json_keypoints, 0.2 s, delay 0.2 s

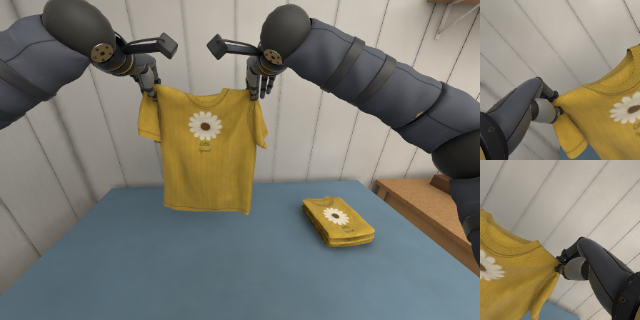R 650 -87 492, 57 0 -82, 82 1 57, 0, tips 14 46 124, 23 53 126, 4 45 124, -13 47 122, -28 49 110. L 647 163 492, 57 1 -82, -82 0 -57, 0, tips 10 -44 123, 22 -48 125, 4 -54 129, -12 -47 122, -28 -88 110. Base. Head -5 25. Camera 142 -8 539, 90 -8 -42, -9 -100 0
{"right": {"points": [581.3, -87.1, 590.3, 641.6, -86.9, 486.1, 658.0, -86.8, 497.6], "thumb": [13.6, 45.9, 124.0], "index": [22.9, 52.7, 126.2], "middle": [4.4, 44.7, 124.5], "ring": [-12.9, 46.9, 121.6], "little": [-27.5, 49.1, 109.6]}, "left": {"points": [578.9, 161.8, 590.8, 639.2, 162.6, 486.5, 655.6, 162.7, 497.9], "thumb": [10.4, -44.3, 122.6], "index": [22.1, -47.6, 124.8], "middle": [3.8, -53.9, 128.7], "ring": [-12.1, -46.8, 122.0], "little": [-27.8, -87.6, 109.7]}, "base": [0.0, 0.0, 0.000], "head": [-0.089, 0.437]}

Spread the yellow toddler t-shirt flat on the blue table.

{"right": {"points": [580.9, -87.2, 590.6, 641.3, -87.0, 486.4, 657.7, -86.9, 497.9], "thumb": [21.4, 86.1, 98.6], "index": [18.2, 27.2, 113.1], "middle": [5.3, 34.3, 117.7], "little": [-27.7, 49.9, 109.5]}, "left": {"points": [578.9, 161.7, 590.8, 639.1, 162.3, 486.5, 655.6, 162.4, 497.9], "thumb": [20.6, -80.6, 100.0], "index": [17.3, -24.4, 112.1], "middle": [5.2, -35.0, 118.1], "ring": [-12.2, -46.9, 122.1], "little": [-26.9, -88.2, 109.6]}, "head": [-0.087, 0.444]}
